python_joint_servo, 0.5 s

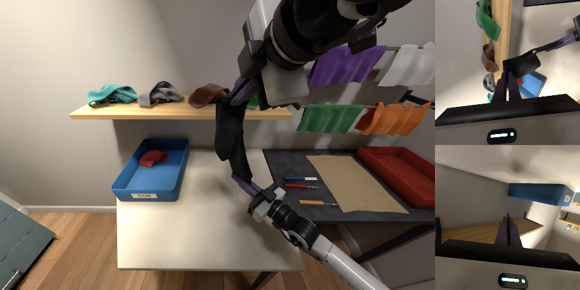R joints 4 36 -35 109 -156 1 -173, 525 -71 144, 78 63 -1, -63 78 -1, 4. L joints 136 -6 -97 85 -92 98 13, 490 -43 456, 72 25 -65, -61 -21 -76, 6. Torso joints 394. Base. Head 0 38. Camera 157 0 576, 79 0 -61, 0 -100 0
right.servo_j([0.065, 0.624, -0.604, 1.906, -2.726, 0.009, -3.025])
right.gripper.move(0.004)
left.servo_j([2.367, -0.099, -1.692, 1.480, -1.602, 1.703, 0.229])
left.gripper.move(0.006)
torso.move(0.394)
base.move(0.000, 0.000, 0.000)
head.move(-0.002, 0.659)

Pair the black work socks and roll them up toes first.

right.servo_j([0.064, 0.624, -0.602, 1.908, -2.725, 0.011, -3.025])
left.servo_j([2.365, -0.020, -1.647, 1.616, -1.639, 1.588, 0.142])
left.gripper.move(0.004)
